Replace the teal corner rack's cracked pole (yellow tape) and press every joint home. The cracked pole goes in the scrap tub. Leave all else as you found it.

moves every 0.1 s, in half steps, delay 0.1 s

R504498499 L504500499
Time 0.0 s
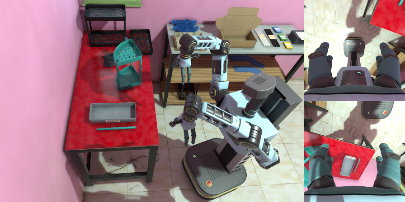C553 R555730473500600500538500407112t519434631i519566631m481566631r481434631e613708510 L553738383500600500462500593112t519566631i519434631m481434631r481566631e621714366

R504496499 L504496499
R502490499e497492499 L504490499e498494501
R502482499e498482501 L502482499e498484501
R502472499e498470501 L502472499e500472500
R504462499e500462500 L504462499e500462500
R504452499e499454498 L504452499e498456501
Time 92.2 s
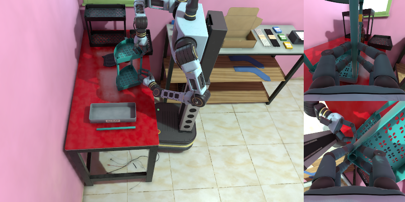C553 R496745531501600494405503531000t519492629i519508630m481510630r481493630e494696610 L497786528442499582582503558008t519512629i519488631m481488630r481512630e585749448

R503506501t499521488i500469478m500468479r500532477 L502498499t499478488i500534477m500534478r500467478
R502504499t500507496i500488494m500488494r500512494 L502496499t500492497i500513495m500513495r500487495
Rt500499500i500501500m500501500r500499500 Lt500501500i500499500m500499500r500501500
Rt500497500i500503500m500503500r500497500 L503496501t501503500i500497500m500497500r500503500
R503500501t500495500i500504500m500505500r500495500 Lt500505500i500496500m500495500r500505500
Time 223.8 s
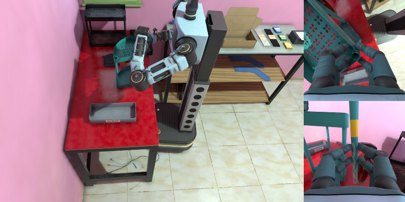C553 R492763586412496453454487588008t518489630i519513630m481513630r481489630e609735598 L495747530494596526591516462007t519510631i519487630m481489631r481512630e497716443

Lt499514500i500485500m500486499r500515500
Lt500508500i500493501m500492500r500507501
Lt500501500i500499500m500498500r500501500
Lm500501501r500498501
Li500502500
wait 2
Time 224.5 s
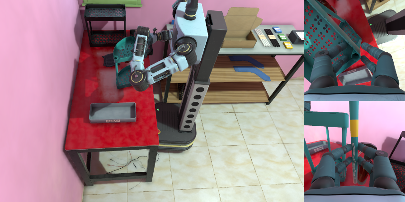C553 R492763586412496453454487588008t518489630i519513630m481513630r481489630e609735598 L494748531494596526591516462030t518523631i519477631m481477631r481523631e497716443

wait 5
R503494501500498500500
R505484507499494503500
R504466511499488503500
R505442518499478503500e496494534 L503498497
R501418519499470503500e490498540 L503492497
R494394513498462501500e478500554 L503480492
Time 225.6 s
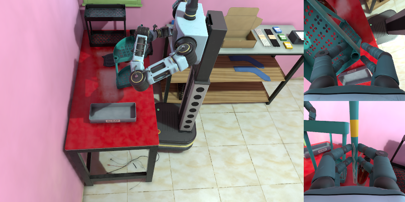C553 R493756588416495445446487583008t518489630i519513630m481513630r481489630e609734602 L495748530494596526591516462030t518523631i519477631m481477631r481523631e497716443

R486378503499458496500e463502572 L505466490
R475370490501454491500e446496600 L504450483
R469368482502454489500e426488620 L501438474500498500500
R465366475504454488500e405476631 L495428464500496500500
R463364469504454488500e387464629 L488430447500494500500
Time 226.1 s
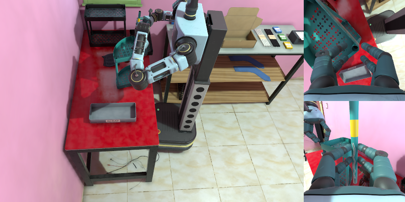C553 R489731587438499422422491562008t518489630i519513630m481513630r481489630e601733620 L495738527493596526591517462030t518523631i519477631m481477631r481523631e496713442

R464364467504454488500e371452620 L478440431500490500500
R464372462502454489500e363440606 L467458414500488500500
R469388452498454490500e359440584 L455480399500486500500
R473412442497456493500e368452557 L447498390499484498500
R481446433494460496500e380474529 L443510385497484499500
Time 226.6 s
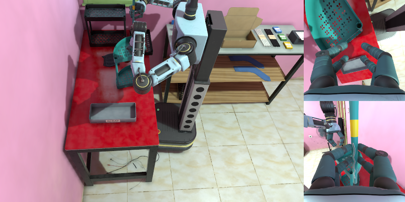C553 R481705579469505405405498531008t518489630i519513630m481513630r481489630e574723645 L488729511491596526594517470030t518523631i519477631m481477631r481523631e501707430

R488480430493466498500e403502505 L441516386498482501500
R495514438493474498500e430530486 L441518386498482501500
R500538449494482500500e455550472 L445518390498484501500
R500554468e479556467 L449514402498486501500
R502560482498494501500e498544473 L458512418498488501500
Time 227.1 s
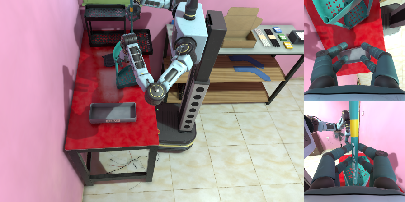C553 R479704566490501401401501510008t518489630i519513630m481513630r481489630e555723646 L475732487489596524597516481030t518523631i519477631m481477631r481523631e516705413

R502558495e508530482 L469510437498490501500
R504550499e508518488 L480506458
R503538501e508512493
R502524499 L497500493
R502514499
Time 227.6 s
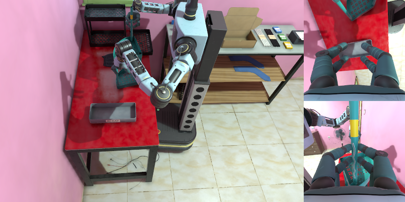C553 R479715565492500400400500508008t518489630i519513630m481513630r481489630e556730642 L469734477488597523598516486030t518523631i519477631m481477631r481523631e523703409

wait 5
R503498501
L503500501
hold
hold
hold
